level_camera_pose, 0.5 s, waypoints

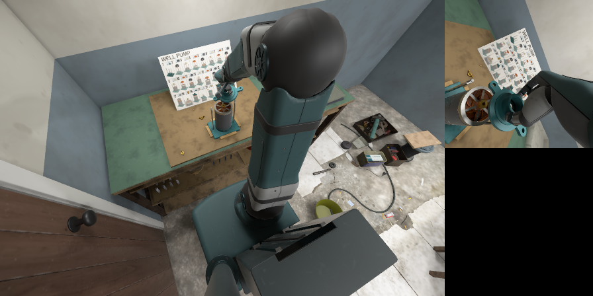R 19 524 619, 26 94 24, -56 -6 83, 25, tips 15 18 125, 15 72 125, 6 45 63. Base. Head -24 60. Camera 797, 0 86 50, 100 0 0
R505631405526594524444494583025t500500500i500500500m500500500 B500500500 E500500

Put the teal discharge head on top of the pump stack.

R499634397530591528433499574010t499517497i502483496
